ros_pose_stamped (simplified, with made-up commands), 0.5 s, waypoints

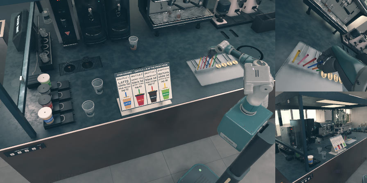R 622 -577 170, 1 0 -100, 85 -53 1, 1, tips 15 38 125, 24 54 126, 6 53 126, -10 40 66, -21 39 60. Base. Camera -79 840 1438, 49 -41 -77, -65 -76 0
pose: {position: {x: 0.6220, y: -0.5774, z: 0.1700}, orientation: {x: 0.875, y: 0.483, z: 0.003, w: 0.001}}
gripper: {position: 0.0006}
thumb: {thumb_x: 0.0152, thumb_y: 0.0381, thumb_z: 0.1246}
index: {index_x: 0.0241, index_y: 0.0542, index_z: 0.1258}
middle: {middle_x: 0.0063, middle_y: 0.0532, middle_z: 0.1259}
ring: {ring_x: -0.0098, ring_y: 0.0404, ring_z: 0.0662}
little: {little_x: -0.0212, little_y: 0.0391, little_z: 0.0596}
base: {forward: 0.0000, left: 0.0000, turn_left: 0.000}

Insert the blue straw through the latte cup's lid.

pose: {position: {x: 0.6220, y: -0.5774, z: 0.1860}, orientation: {x: 0.873, y: 0.487, z: 0.007, w: -0.001}}
gripper: {position: 0.0000}
thumb: {thumb_x: 0.0151, thumb_y: 0.0421, thumb_z: 0.1242}
index: {index_x: 0.0236, index_y: 0.0512, index_z: 0.1255}
middle: {middle_x: 0.0063, middle_y: 0.0505, middle_z: 0.1256}
ring: {ring_x: -0.0099, ring_y: 0.0404, ring_z: 0.0632}
little: {little_x: -0.0214, little_y: 0.0391, little_z: 0.0566}
base: {forward: -0.0007, left: 0.0004, turn_left: 0.000}
